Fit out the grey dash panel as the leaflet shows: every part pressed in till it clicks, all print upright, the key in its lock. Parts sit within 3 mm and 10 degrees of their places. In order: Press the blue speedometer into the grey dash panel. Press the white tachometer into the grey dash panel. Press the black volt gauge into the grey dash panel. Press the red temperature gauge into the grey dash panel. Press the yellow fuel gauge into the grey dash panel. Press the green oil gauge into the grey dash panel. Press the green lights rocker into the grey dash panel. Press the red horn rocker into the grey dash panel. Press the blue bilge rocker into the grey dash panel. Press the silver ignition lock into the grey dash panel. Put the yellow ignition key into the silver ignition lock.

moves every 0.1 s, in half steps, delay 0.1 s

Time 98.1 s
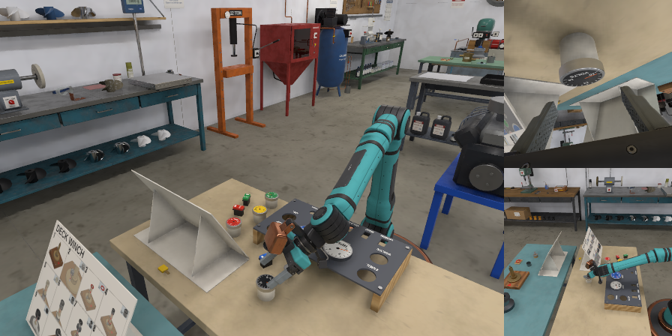C527 R506673416424564487517500402083

hold
hold
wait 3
R499498504
hold
hold
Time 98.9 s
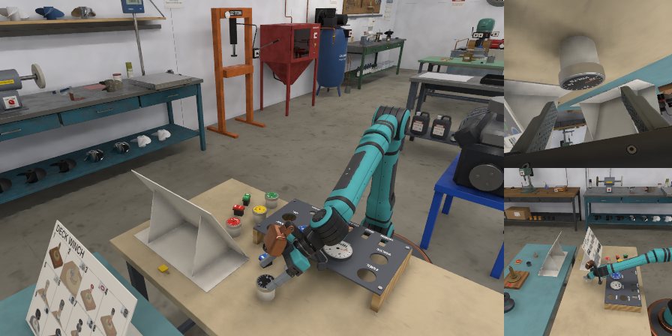C527 R506674416424564487518500402083

hold
R502500502
R502504502
R502510502
R500518502
R500522502
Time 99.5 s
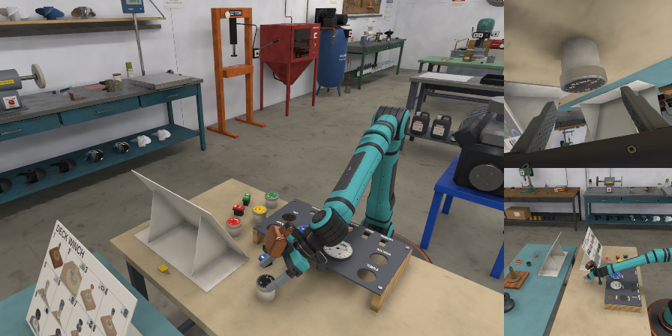C527 R506676416424564487518500402083

R501524504
R502518502
R502512502
hold
hold
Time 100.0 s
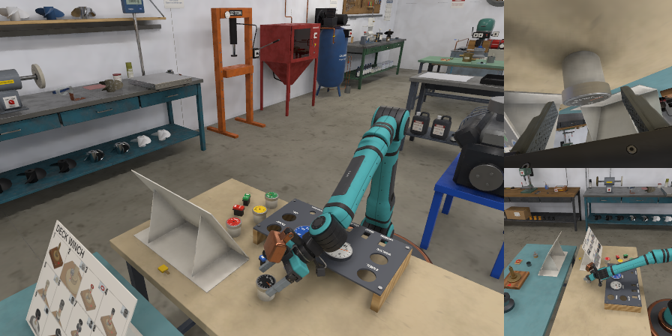C527 R505680416424564487518500402083

hold
R500498502500500500460
R500498502500500500460
R502498502500500500460
R502496500498500500460
R502496500498500500490
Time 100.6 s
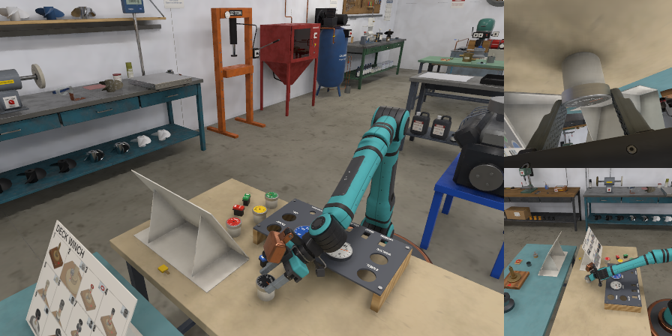C527 R505681417424564487518501402058

R502496502500502500490
R502496502500500500490
R502498502500500500500
hold
hold
hold
